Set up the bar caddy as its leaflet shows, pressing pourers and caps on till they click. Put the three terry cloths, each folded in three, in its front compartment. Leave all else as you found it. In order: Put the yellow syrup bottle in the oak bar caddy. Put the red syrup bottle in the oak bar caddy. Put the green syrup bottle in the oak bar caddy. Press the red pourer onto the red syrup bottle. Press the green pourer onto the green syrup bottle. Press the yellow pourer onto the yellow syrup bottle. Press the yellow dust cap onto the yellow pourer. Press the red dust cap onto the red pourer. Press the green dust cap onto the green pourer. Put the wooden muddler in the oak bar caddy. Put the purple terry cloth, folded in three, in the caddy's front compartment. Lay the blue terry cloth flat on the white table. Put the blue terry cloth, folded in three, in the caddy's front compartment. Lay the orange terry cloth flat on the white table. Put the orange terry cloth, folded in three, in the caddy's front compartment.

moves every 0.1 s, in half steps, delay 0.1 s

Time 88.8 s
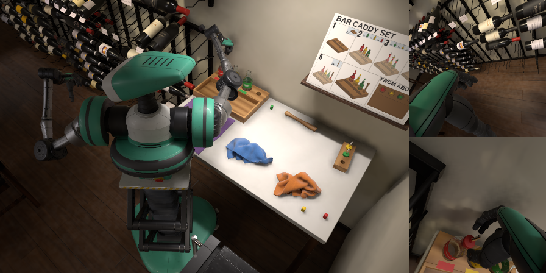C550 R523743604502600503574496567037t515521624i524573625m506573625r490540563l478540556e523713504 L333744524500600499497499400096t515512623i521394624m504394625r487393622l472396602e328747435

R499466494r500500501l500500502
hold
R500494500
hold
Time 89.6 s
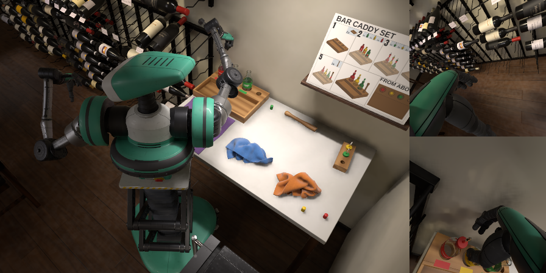C550 R523735601502600504574496567037t515521624i524573625m506573625r490540566l478539560e525711503 L333744524501600499497499400096t515512623i521394624m504394625r487393622l472396602e328747435

R513498434497504504500m500502500e558518468
R515500434496504502500
R520500431495504503500
R528500432495504503500
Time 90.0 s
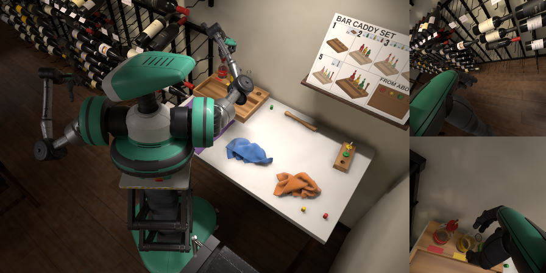C550 R526735588501600503576497565044t515517624i524576625m506576625r490540566l478539560e537716497 L333744524500600499497499400096t515512623i521394624m504394625r487393622l472396602e329747435

R537500431496506502500
R545502430496506502500
R549502429496508502500
R552504426498508501500
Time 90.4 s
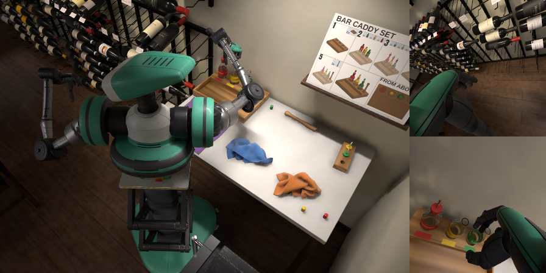C550 R533735574500600501578499562044t515517624i524576625m506576625r490540566l478539560e548720487 L333744524501600499497499400096t515512623i521394624m504394625r487393622l472396602e329747435

R552508423498508501500e555498433
R555508420498510501500
R557510419498510501500
R559512418498510501500
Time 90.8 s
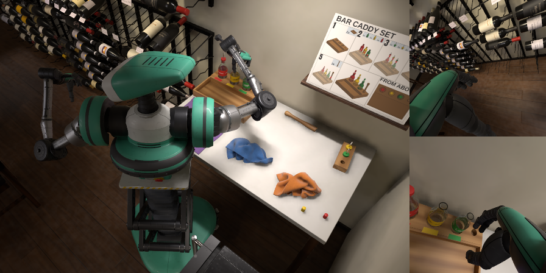C550 R543737558500600501582500557044t515517624i524576625m506576625r490540566l478539560e560720473 L333744524501600499497499400096t515512623i521394624m504394625r487393622l472396602e329747435

R560512415498510501500
R560512412498510501500
R562514411500510500500
R562516411500512500500
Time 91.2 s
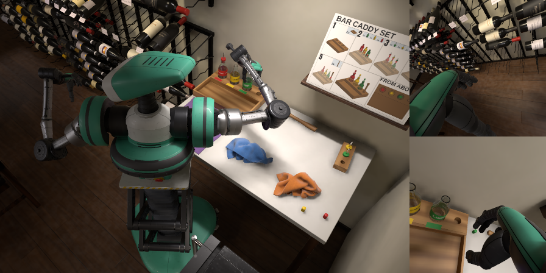C550 R556739540500600500586500551044t515517624i524576625m506576625r490540566l478539560e570714453 L333744524501600499497499400096t515512623i521394624m504394625r487393622l472396602e329747435

R563516413498512501500e503398388
R563516413498510501500
R563514413500510500500
R563516413500510500500
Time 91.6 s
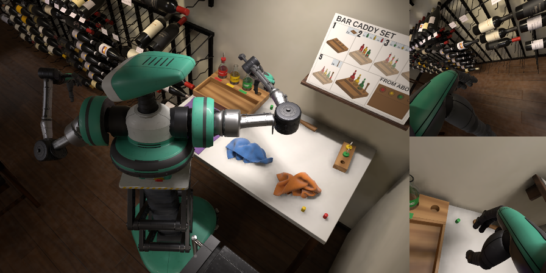C550 R569743522500600500589500545044t515517624i524576625m506576625r490540566l478539560e571693428 L333744524501600499497499400096t515512623i521394624m504394625r487393622l472396602e329747435

R563516413500510500500
R564516415500510500500
R566516418500508500500
R572518422500506500500
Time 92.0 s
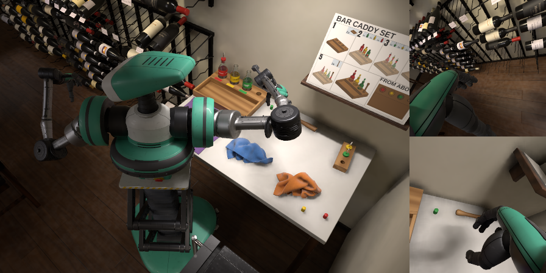C550 R582747504500600500592500538044t515517624i524576625m506576625r490540566l478539560e563679410 L333744524501600499497499400096t515512623i521394624m504394625r487393622l472396602e329747435

R576518425500506500500
R578520428
R579518432499504498500e480500470
R581518435499506498500
